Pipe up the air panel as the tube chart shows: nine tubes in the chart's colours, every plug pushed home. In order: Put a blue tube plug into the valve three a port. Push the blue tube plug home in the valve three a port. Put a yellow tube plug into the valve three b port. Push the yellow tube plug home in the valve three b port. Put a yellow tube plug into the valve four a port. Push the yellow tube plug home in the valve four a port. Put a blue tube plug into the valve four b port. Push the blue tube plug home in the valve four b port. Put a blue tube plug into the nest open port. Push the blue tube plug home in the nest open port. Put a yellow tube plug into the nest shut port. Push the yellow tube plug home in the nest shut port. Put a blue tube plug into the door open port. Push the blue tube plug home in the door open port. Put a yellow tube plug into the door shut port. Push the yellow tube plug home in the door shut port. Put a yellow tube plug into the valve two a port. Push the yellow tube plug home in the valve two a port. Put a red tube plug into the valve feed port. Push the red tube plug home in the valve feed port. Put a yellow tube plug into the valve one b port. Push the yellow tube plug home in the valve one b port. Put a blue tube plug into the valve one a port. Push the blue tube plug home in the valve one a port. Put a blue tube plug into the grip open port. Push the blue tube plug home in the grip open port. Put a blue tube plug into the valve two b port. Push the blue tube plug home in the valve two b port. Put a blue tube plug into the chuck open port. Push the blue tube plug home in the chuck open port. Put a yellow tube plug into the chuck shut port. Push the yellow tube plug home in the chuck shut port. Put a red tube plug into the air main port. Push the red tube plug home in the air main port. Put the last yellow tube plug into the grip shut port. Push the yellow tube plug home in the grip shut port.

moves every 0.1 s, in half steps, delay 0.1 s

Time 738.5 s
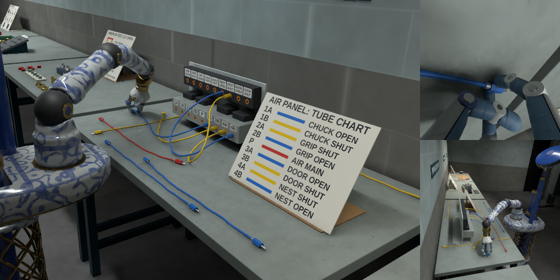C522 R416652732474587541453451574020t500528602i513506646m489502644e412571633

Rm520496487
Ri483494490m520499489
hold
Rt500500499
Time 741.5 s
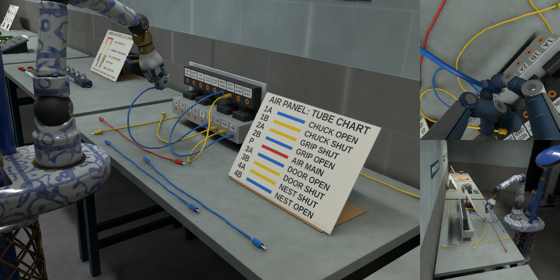C522 R456600642524594524567466566019t500528601i513503645m490500642e391514570

R589484414499512498500
R591490415498512501500
R592494417498512501500
R593494421499512498500e525510540
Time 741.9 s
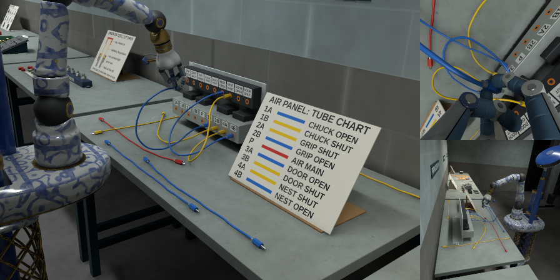C522 R474597624526594522573466559019t500528601i513503645m490500642e393514568

R597496431499512498500
R603502466496508499500
R609510504494502502500
R599522548495498504500
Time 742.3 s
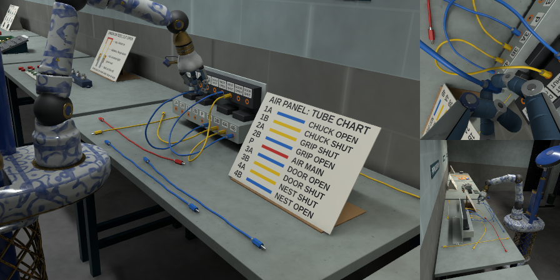C522 R495596612527594519578467554019t500528601i513503645m490500642e402518580

R584532572498496505500
R567546570
R557554554
R540544535
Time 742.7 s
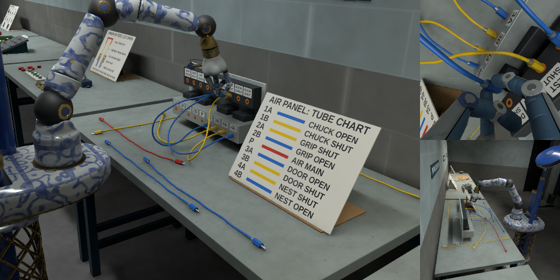C522 R513603623522596517578472556019t500528601i514503645m490500642e420531596

R522528522501500497500
R508512510
R501504504
R500500500
